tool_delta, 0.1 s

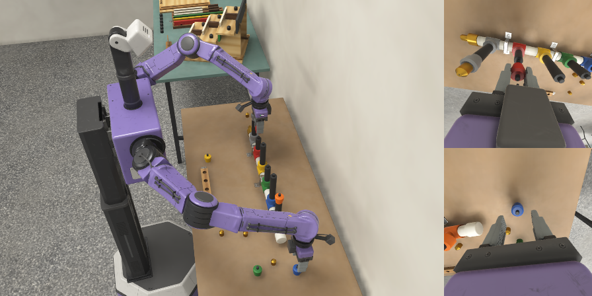R 217 1265 752, 0 100 0, 13 0 -99, 54. L 112 1144 1318, 0 100 0, 13 0 -99, 30. Base. Camera 2146, -3 69 72, 100 4 0

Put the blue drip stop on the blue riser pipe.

R500500502500500500500 L500500500500500500490 B500500500
